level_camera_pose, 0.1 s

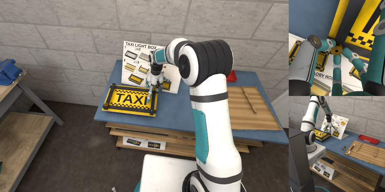R 67 709 590, 0 100 0, -75 0 66, 21, tips 0 -18 146, 107 -35 135, 11 15 146, -10 16 146, -109 -36 132. Base. Head 8 53. Camera 796, 0 80 60, 100 0 0
R517677397500600500425500566021t500500500i500500500m500500500r500500500l500500500 B500500500 E500500

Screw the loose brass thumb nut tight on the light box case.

R517677397500600500460500592006t500513493i495501504m493491494r506489494l506502505
